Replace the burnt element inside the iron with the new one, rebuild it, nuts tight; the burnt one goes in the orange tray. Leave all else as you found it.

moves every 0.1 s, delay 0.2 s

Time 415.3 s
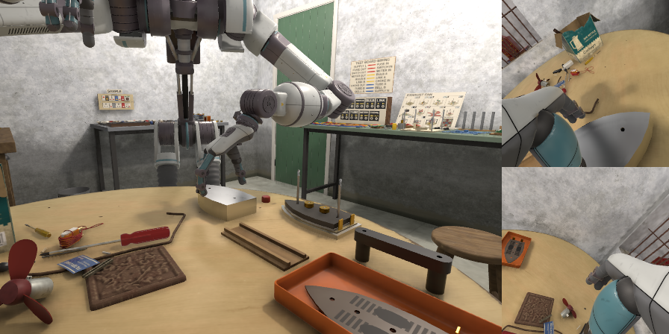C512 R422466391500600500525500403119t521486652i530630654m506630655e308447442 L480554450500600500577500564119t522513652i530373654m506370654e583494543

L500506500i500495498m500505500
L501503500500499500500t500498501i500494498m500505500
Lm500505500
Lt500496501m500501500
Lt500487502i500502501m500503501
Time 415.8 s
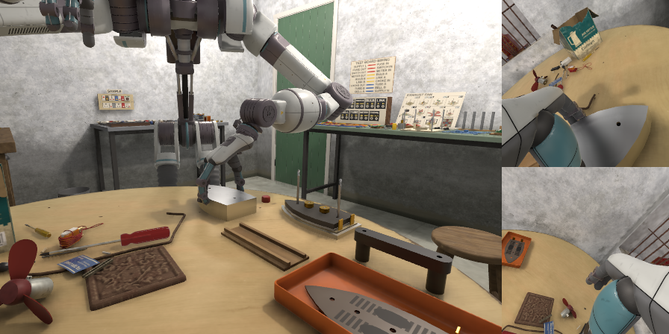C512 R422466391500600500525500403119t521486652i530630654m506630655e308447442 L480559450500600500577500564109t522506653i529376655m506378654e581496545

Lt500478502i500508502m500506501
L500500500t500472501i500513503m500509500
Li500514503m500511500
L500495500
L500486499t500476501
L501474498
L503464497
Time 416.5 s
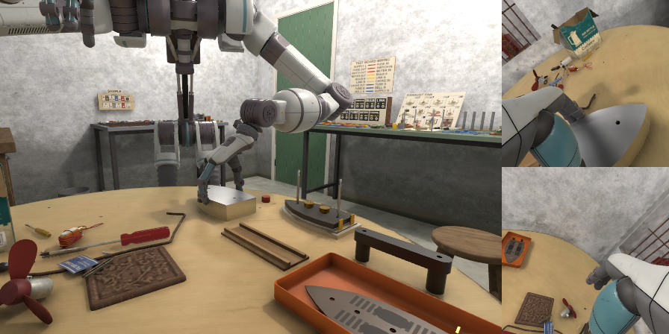C512 R422466391500600500525500403119t521486652i530630654m506630655e308447442 L480559450500600500576500564105t522502653i530376656m506377654e581496545

L507460495
L512460492
L520464486
L528469480
L535476476
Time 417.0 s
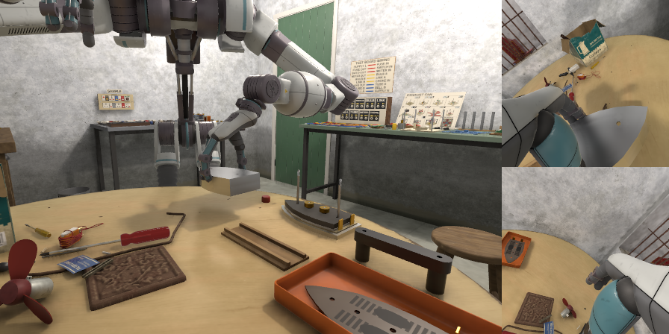C512 R422466391500600500525500403119t521486652i530630654m506630655e308447442 L483541447500600500576500564105t522502653i530377656m506377654e586489541

L539484474
L541489472500501500500
L542492471
L542494471
L542495471
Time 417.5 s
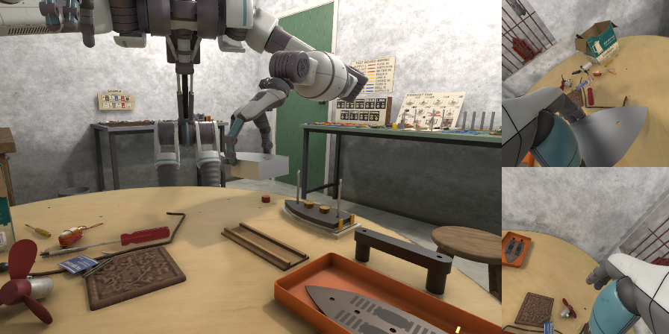C512 R422466391500600500525500403119t521486652i530630654m506630655e308447442 L501529435500600500577500564105t522502653i530377656m506377654e593478538

L541495472
L539495473
L532496478
L523497485
L514498491
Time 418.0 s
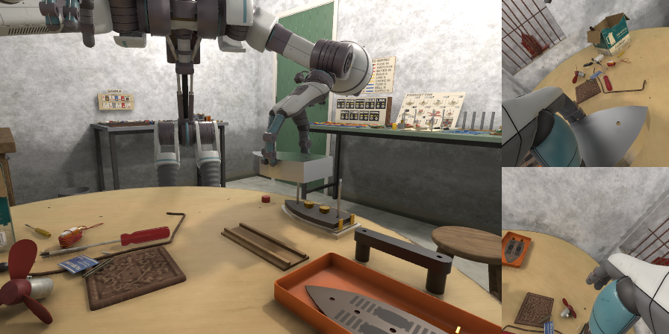C512 R422466391500600500525500403119t521486652i530630654m506630655e308447442 L524526419500600500577500563105t522502653i530377656m506377654e595473534

hold
hold
hold
L500499500
L501499501
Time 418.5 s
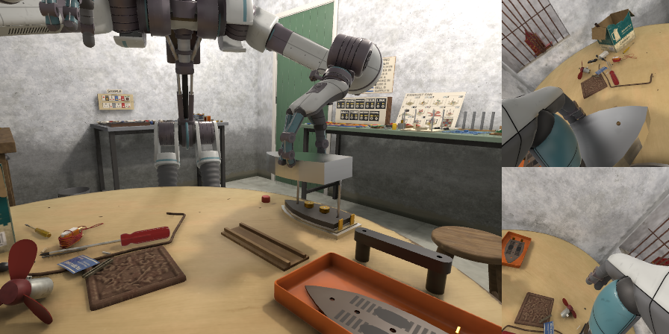C512 R422466391500600500525500403119t521486652i530630654m506630655e308447442 L530525414500600500577500564105t522502653i530377656m506377654e595473533

L506499505
L513499512
L523499519501500501500e512484522
L527502524501499502500e513481527
L521515519
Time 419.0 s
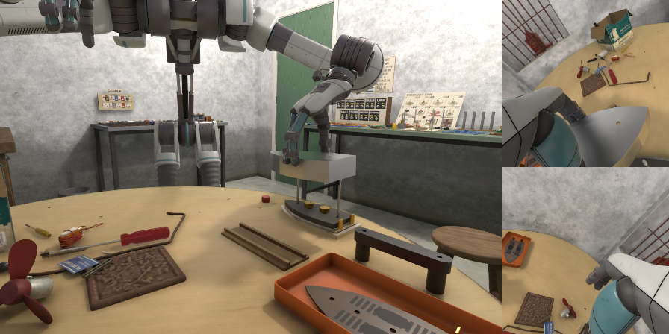C512 R422466391500600500525500403119t521486652i530630654m506630655e308447442 L534525417500600500577500564105t522502653i530377656m506377654e596471536

L512526510
L504527504
L501519500
L499510500
hold
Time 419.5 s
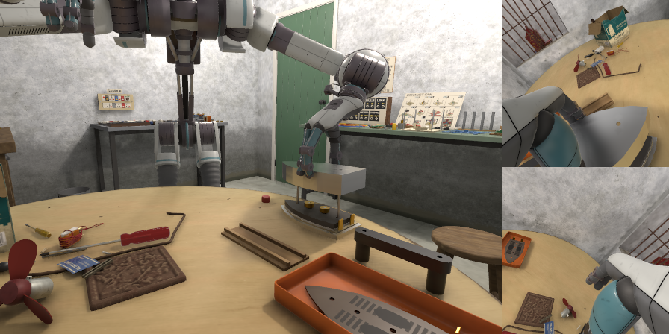C512 R422466391500600500525500403119t521486652i530630654m506630655e308447442 L542535424498600501577501564105t522502653i530377656m506377654e599468545

hold
hold
hold
L500501500
L500504500
L500505500
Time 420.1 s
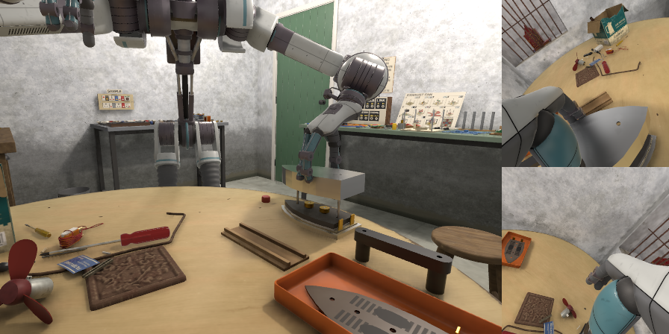C512 R422466391500600500525500403119t521486652i530630654m506630655e308447442 L542537424498600501577501564105t522502653i530377656m506377654e598469545

L500505500
L500505500
Li499514503m501511501
hold
hold
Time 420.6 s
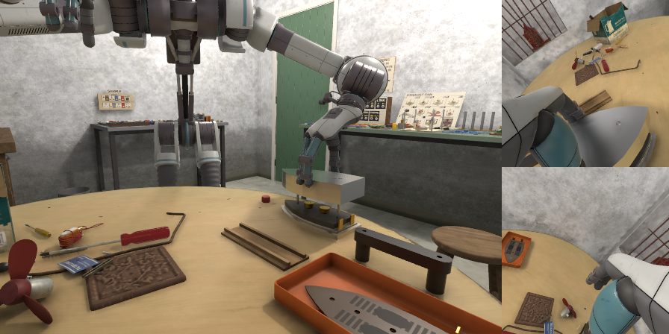C512 R422466391500600500525500403119t521486652i530630654m506630655e308447442 L542540424498600501577501564105t522502653i530377656m506377654e598471545

L500507501
L500515501
L500523500
L500526500
L500524500
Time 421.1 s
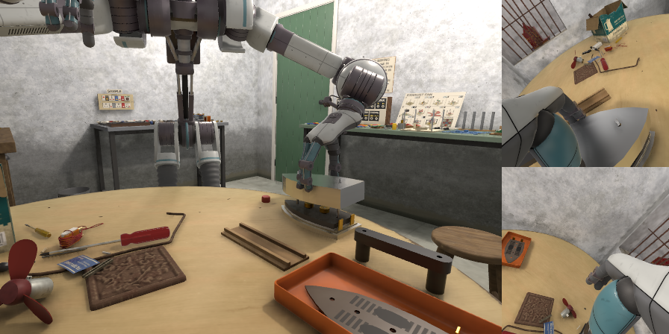C512 R422466391500600500525500403119t521486652i530630654m506630655e308447442 L542543424498600501577501564104t521502653i530377656m506377655e597472545

L500519500t500482501i499509502m501508500
L500514501t500494501i500503501m500503500
L500511501t500501500i500499500m500499500
L500506500
L500502500i500499500m500499500
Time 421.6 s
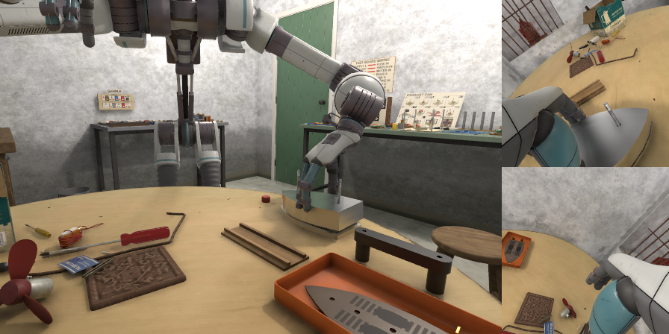C512 R422466391500600500525500403119t521486652i530630654m506630655e308447442 L542555424498600501577501564105t521503653i529378656m506377655e594477544

Lt500500501m500499500
Lt500502500m500496500
Lt500507499i500498499m500494500
Lt501509498i500495499
Lt501506499i501493498m500498500
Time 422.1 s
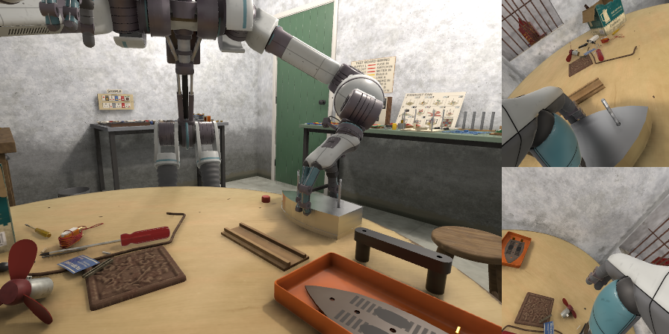C512 R422466391500600500525500403119t521486652i530630654m506630655e308447442 L542556424498600501577501564110t521506653i529376655m506375655e594478544

L501499500t500495501i501495498m500501499
L500490500t500489502i500499500m500505500
L500479500t500486501m500508499
L500466499t500488500m499510500e508483500
L500456499t500490500m499510500e510479499
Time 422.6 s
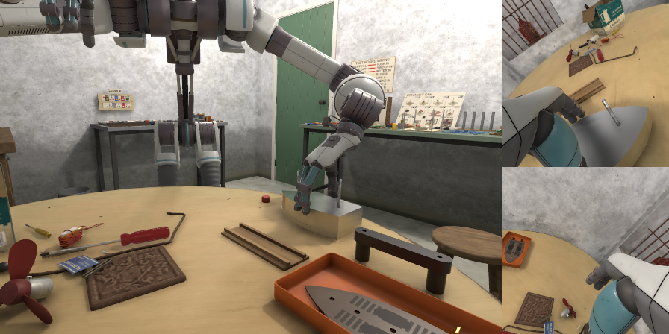C512 R422466391500600500525500403119t521486652i530630654m506630655e308447442 L542555424498600501577501564116t521508653i530371654m506372655e594477544

L502451496t500491500m500510500
L503455490t500490500m500511500
L509470473t500489500m500511500
L515488458t500488500m500511500
L517499451t500490500m500511500
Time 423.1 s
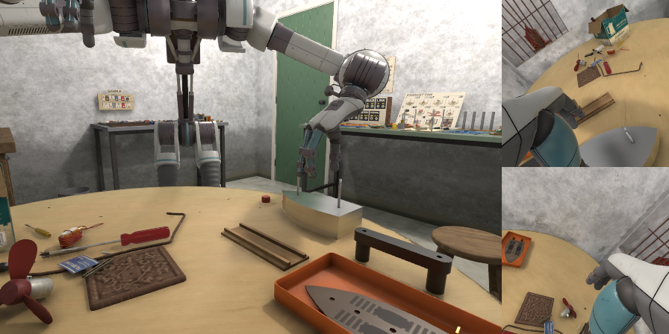C512 R422466391500600500525500403119t521486652i530630654m506630655e308447442 L543532422499600500577501564091t522491654i530372654m506388654e599468543

L518500450t500492500m500511500
L517500451500500499500t500494500m500511500e485506455
L517500451t500494500m500511500
L517500451499500498500t500495500m500505500
L517502451t500500499m500504500
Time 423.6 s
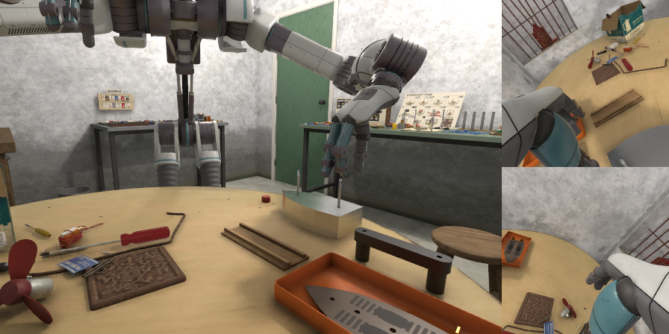C512 R422466391499600500525500403119t521486652i530630654m506630655e308447442 L552529397498600501577501564068t522477654i530372654m506405654e591474522

L518502450t500499500
L517505453499500498500
L512519466t500499500
L507533480t500499500
L504533492i500503501m500501500e489506490
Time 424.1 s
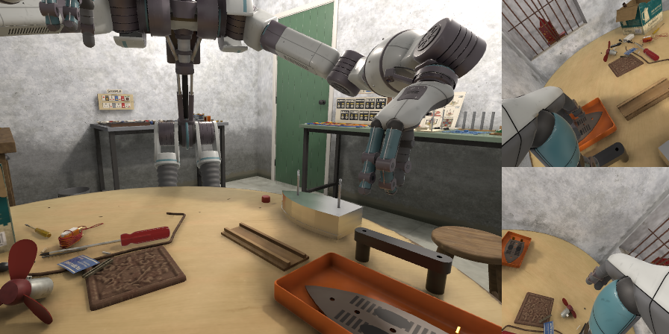C512 R422466391499600500525500403119t521486652i530630654m506630655e308447442 L561529371499600501577501564061t522473653i530372654m506413654e579474496

L502523498t500493498i500508502m500503499
L501512501t500501500i500504500m500499500
Lt499500500i500505499m500499500
L500501500t500502501i500505499
Li500508500
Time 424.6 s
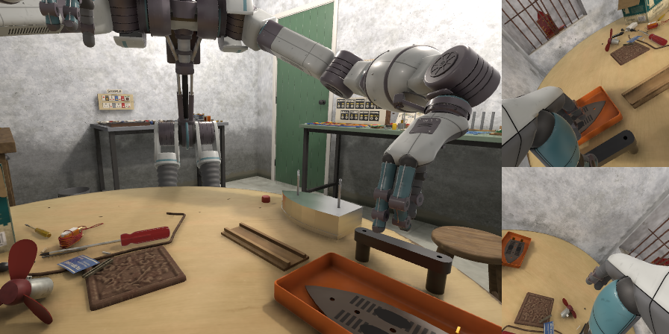C512 R422466391500600500525500403119t521486652i530630654m506630655e308447442 L563542365500600500577500564052t522469652i530378656m506414654e573476489

Li500510500
Li500510500
Li500511500
Li500511500
Li500511500
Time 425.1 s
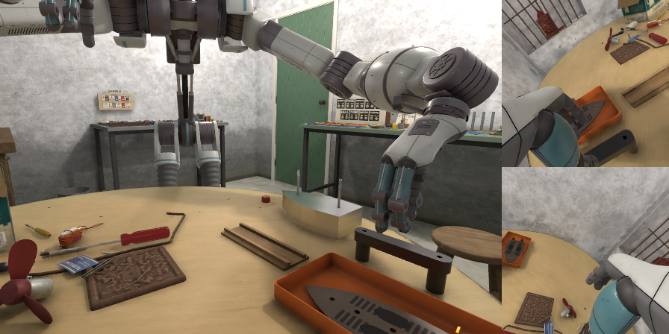C512 R422466391500600500525500403119t521486652i530630654m506630655e308447442 L563543365500600500577500564049t522471653i530390655m506413654e573477489

L500505500i500511500
L500512500i500511500
L500522501t500498499i500501500m500501500
L500529501t501487497i500505499m500505499
L500528500t499500500i500502500m500501500
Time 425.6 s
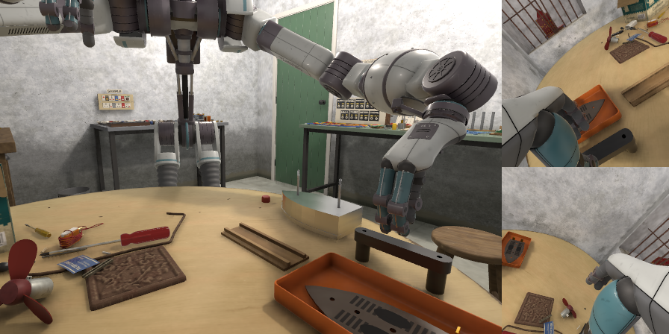C512 R422466391500600500525500403119t521486652i530630654m506630655e308447442 L563545365500600500577500564041t522471653i530407655m506413654e572477489

L499521500t499499501i500505500m500503500
L500513500t499506502i500503501m500504501
Lt500503500i500504500
Li500505500m500499500
Li500506500m500498500
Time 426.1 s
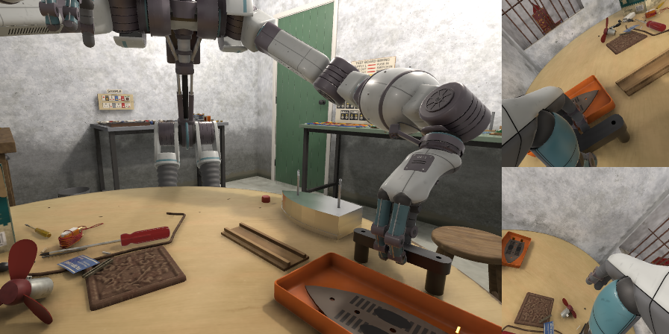C512 R422466391500600500525500403119t521486652i530630654m506630655e308447442 L563557365500600500577500564033t521468653i529412655m506417654e567482487

Lt500501500i500505500
Li500505500
Li500506500
Lt500499500i500502500m500501500
Lt501489498i500506498m500504499
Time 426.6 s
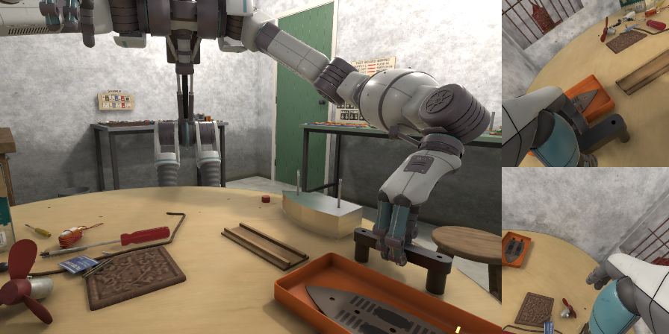C512 R422466391500600500525500403119t521486652i530630654m506630655e308447442 L563557365500600500577500564032t521470653i529419655m506417655e567482487

Lt502479495i500511496m500508497
Lt502474493i500515495m500509497
Lt502478494i500516495
Lt503478494i500517494m500507498
hold
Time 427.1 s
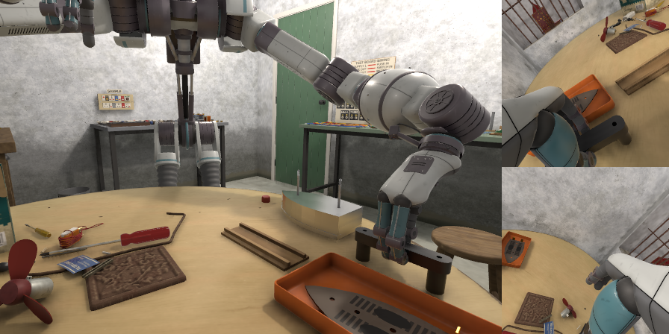C512 R422466391500600500525500403119t521486652i530630654m506630655e308447442 L563557365500600500577500564023t521465652i530422654m506421653e567482487

Lt503477493
L500495500
L500486500
L499475501
L498465503
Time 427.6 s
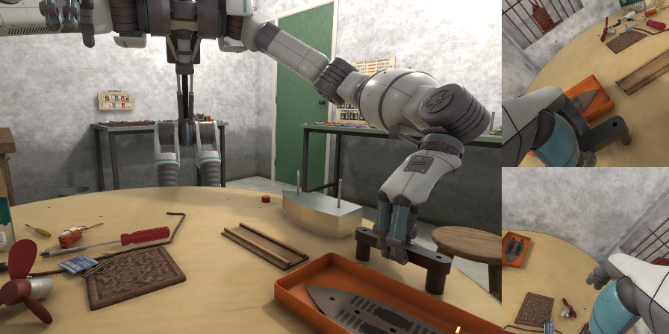C512 R422466391500600500525500403119t521486652i530630654m506630655e308447442 L563557365500600500577500564023t521465653i530423654m505421654e568482487

L496461507e519488513
L492461512e520488517
L488465519e520492523
L483468526e521495528
L478475533e521497533
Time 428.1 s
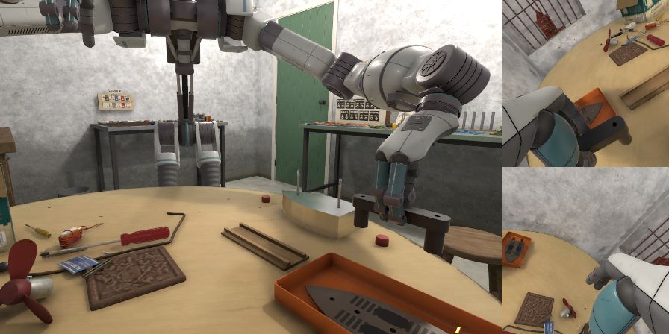C512 R422466391500600500525500403119t521486652i530630654m506630655e308447442 L561539369501600500577500564023t521465652i530423654m505421654e576477493

L474481537e520498535
L473488540e518499535
L472493541e515499535
L472494541e514497533
L472494541
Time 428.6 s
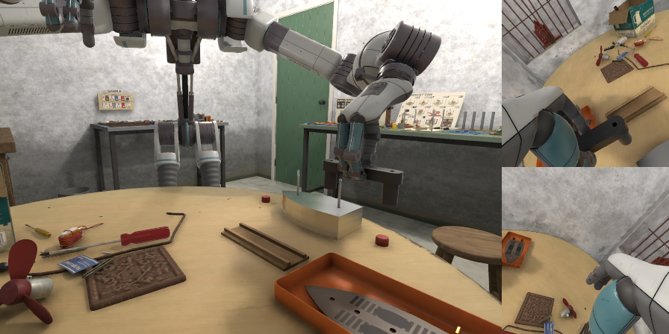C512 R422466391500600500525500403119t521486652i530630654m506630655e308447442 L549527387501600500577499564023t521465652i530423654m505421654e587475511

L472496541501501501500
L474494537
L478496531
L484498523
L491499513
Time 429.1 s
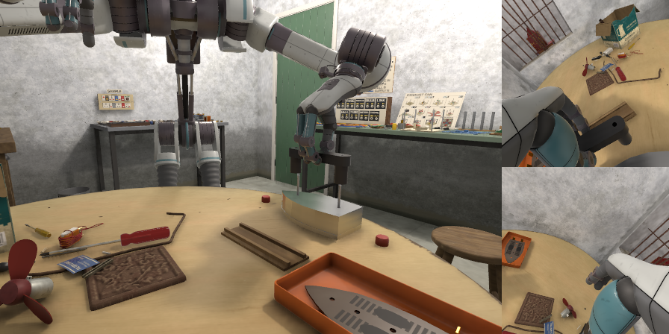C512 R422466391500600500525500403119t521486652i530630654m506630655e308447442 L534524409501600500577499564023t521465652i530423654m505421654e594472528

L497499505500500501500
hold
hold
hold
L506500505
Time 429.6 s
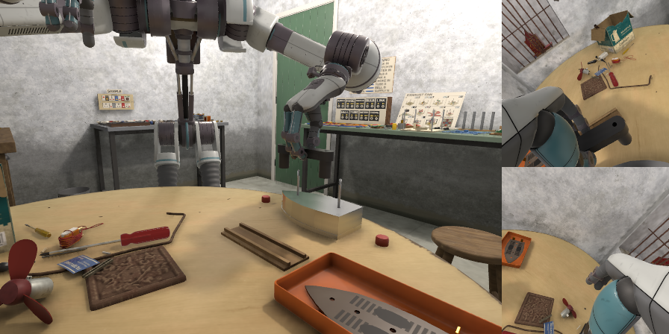C512 R422466391500600500525500403119t521486652i530630654m506630655e308447442 L529524415500600500577500564023t521465652i530423654m505421654e596471533

L514500512
L522499519500499500500
L525499521500498500500
L520503517
L512507510t504477493m501507497
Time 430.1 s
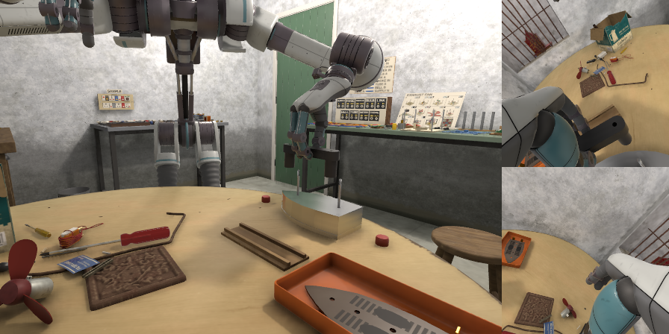C512 R422466391500600500525500403119t521486652i530630654m506630655e308447442 L535524420500600500577500564023t521465652i530423654m505421654e598468539

L505505504
hold
hold
hold
hold
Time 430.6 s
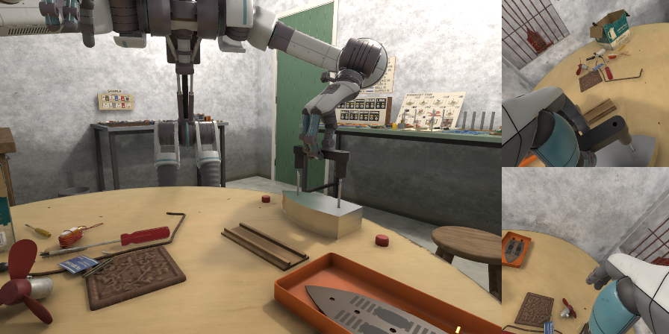C512 R422466391500600500525500403119t521486652i530630654m506630655e308447442 L541526425500600500576500565023t522465653i531423654m506421654e600465545

L500502500
L500504500500499500500
L500506500
L500505500
L500504500
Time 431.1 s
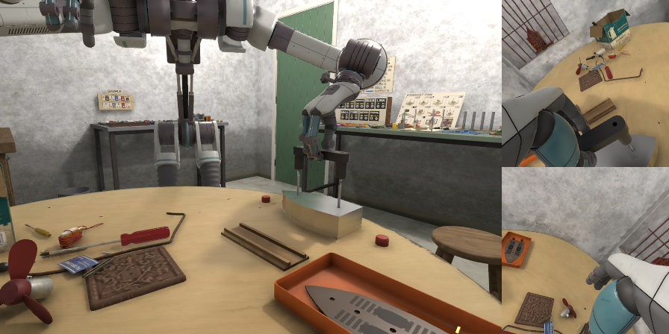C512 R422466391500600500525500403119t521486652i530630654m506630655e308447442 L541526425500600500576500565023t522465653i531423654m506421654e600465545

hold
hold
hold
L500507500e500499500
L500515500
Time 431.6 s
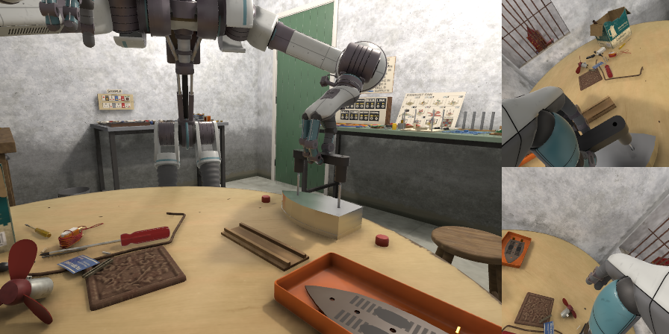C512 R422466391500600500525500403119t521486652i530630654m506630655e308447442 L541528425500600500576500565023t522465653i531423654m506421654e600466545

L500522501
L499525501
L500522500
L500518500t503482495i499513496m500505498
L500514501t501494499i499504499m500502500
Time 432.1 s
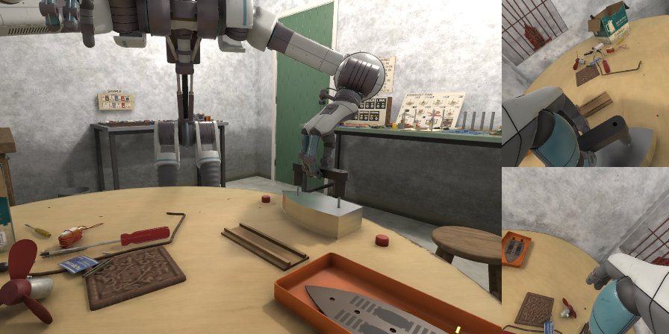C512 R422466391500600500525500403119t521486652i530630654m506630655e308447442 L541538425500600500576500565023t522465653i531423654m506422653e598469545

L500511501t500501500i500499500m500499500
L500506500
Lt500501500i501500500m500499500
Li500499500m500499500
Lt500502500i500497500m500497500
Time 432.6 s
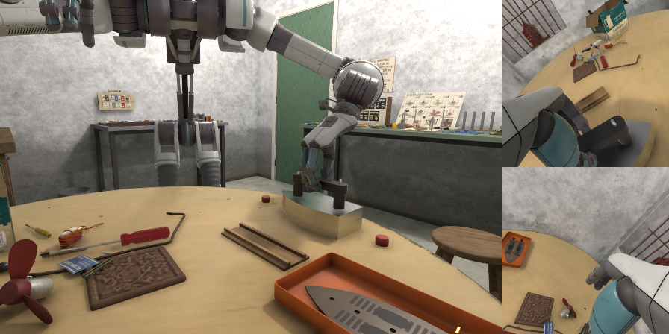C512 R422466391500600500525500403119t521486652i530630654m506630655e308447442 L541544425500600500576500565026t521467653i530421655m506420654e597472545

Lt500506500i500491500m500494500
Li500492500m500494500
Lt500503500
L500499500i499499500
L500493500t500502500i499497500m500496500
L500487500t500506500i499493500m500492500
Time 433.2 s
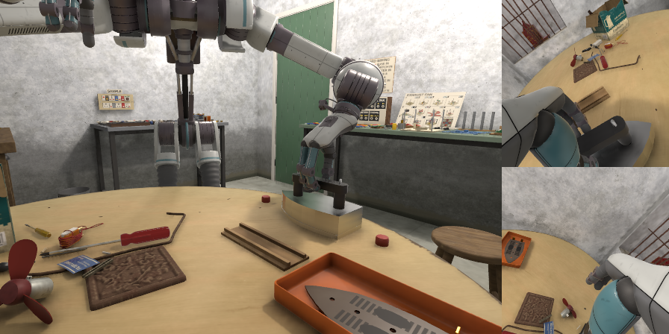C512 R422466391500600500525500403119t521486652i530630654m506630655e308447442 L541544425500600500576500565040t521473653i531412655m506413654e597472545

L500481500t500509500i500490500m500490500
L500478500t500508500m500492500
L500480500
L500486500
L500493499
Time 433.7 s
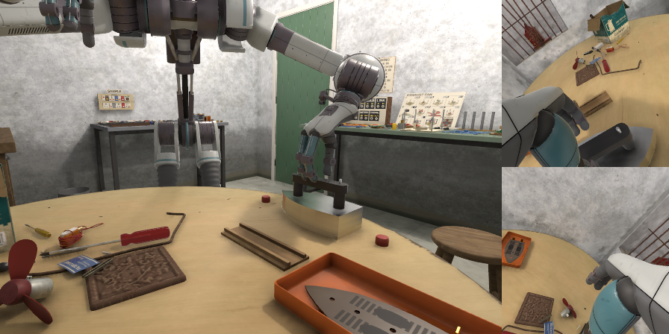C512 R422466391500600500525500403119t521486652i530630654m506630655e308447442 L541536425500600500576500565057t521480653i530403655m506403654e598469545

hold
L500500500
hold
hold
Lt500504501i499495501m500506498
Lt500513502i497485502m500521487
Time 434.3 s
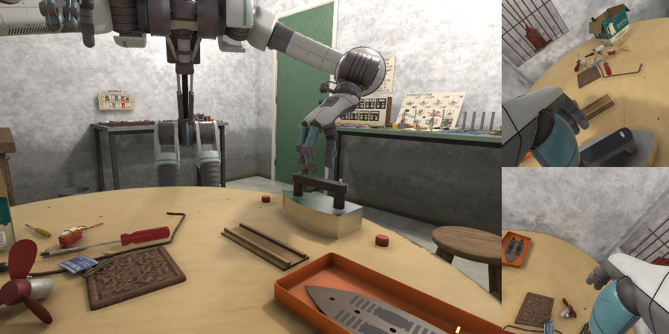C512 R422466391500600500525500403119t521486652i530630654m506630655e308447442 L541533425500600500576500565060t521482653i530402655m506402654e599467545

Lt500523501i494479501m501537466
Lt500526498i493475497m502536449
Lt501519497i495483496m502520457
Lm501507474
Lm501502490
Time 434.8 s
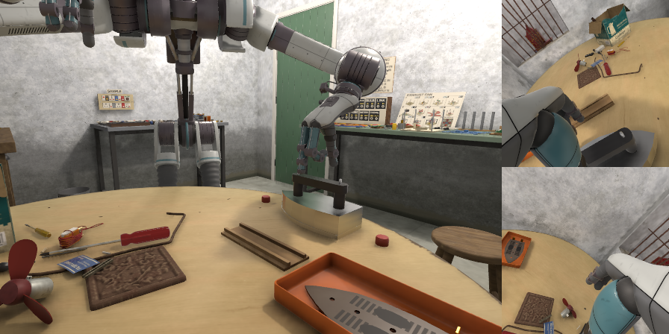C512 R422466391500600500525500403119t521486652i530630654m506630655e308447442 L541533425500600500576500565078t521508654i523376655m507443611e599467545

Lm500501495
L501500499t500499500i500502500m500500498
L506500493500496500500t499495501i499505501
L513501486500491500500t499492501i499508501
L521502478500485500500t500490501i500506500
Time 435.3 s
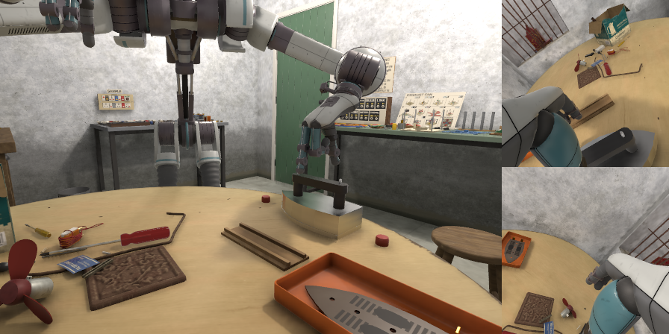C512 R422466391500600500525500403119t521486652i530630654m506630655e308447442 L541533425500600500575500566083t522513652i522373654m508446593e599467545

L528502471500480500500t500490500i500506499
L532502466500477499500t500489500i500506498e498503489
L533503465499476499500t500489500i500507499
L533504464499475499500t500489500i500508500
L533507466499476499500t500490497i500510497
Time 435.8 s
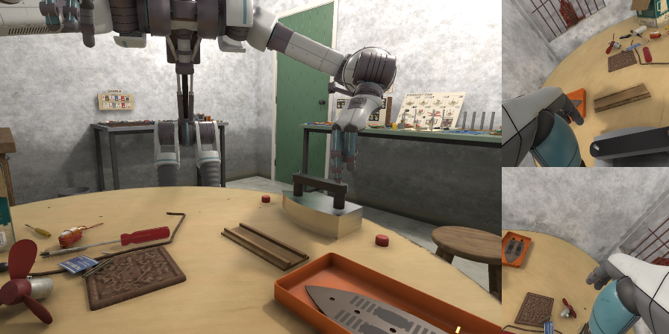C512 R422466391500600500525500403119t521486652i530630654m506630655e308447442 L555534410500600501549500587061t521497653i521387654m508445593e598469541

L529518470499479499500t501490490i501511491
L523530476499483499500t502489484i502510486
L514539485499489499500t502491483i502509484
L507540493499495498500t501493489i502509489
L503533498t500493495i501505495
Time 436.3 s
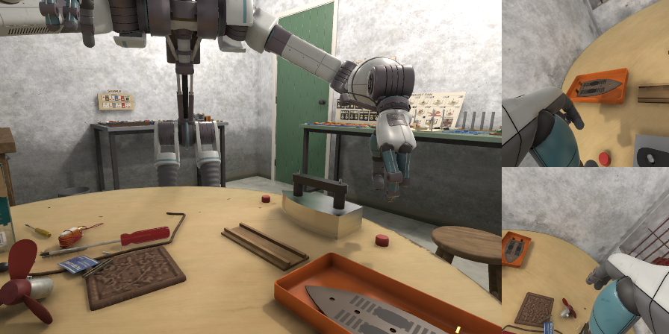C512 R422466391499600500525500403119t521486652i530630654m506630655e308447442 L569543394499600501513500599034t523479641i523404643m508445593e593477532

L501522500t500496499i500503499
L500511501i500503500
hold
Lt500499500
Lt500499499i500501499
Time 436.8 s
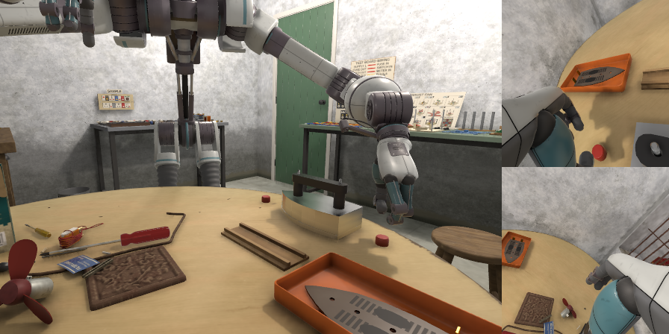C512 R422466391500600500525500403119t521486652i530630654m506630655e308447442 L570556393500600500511500599023t524472634i525412635m508445593e588483530

Lt501494498i501506498m500500497
Lt500498500i500501500m500501500
L500501500t501496499i501504499m500500499
L500508500t500502501i500497501m500500502
L499517501
L499526501i499497501m500500501
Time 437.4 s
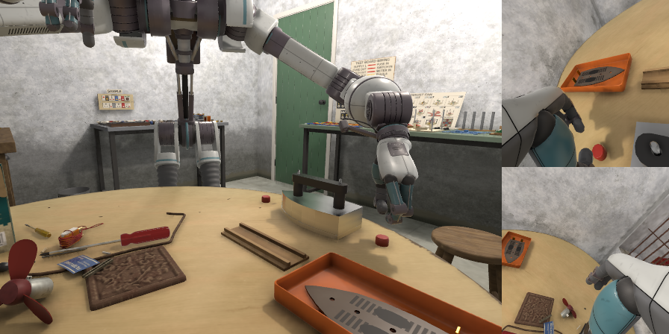C512 R422466391500600500525500403119t521486652i530630654m506630655e308447442 L570556393500600500511500599016t524468633i526417634m508446592e588483530

L500530501t500499500i500502500e493509497
L499527501t500495500i500506500e494507497
L500519501500499500500t500492500i501509500
L500510501t500489500i501510500
Li501505500
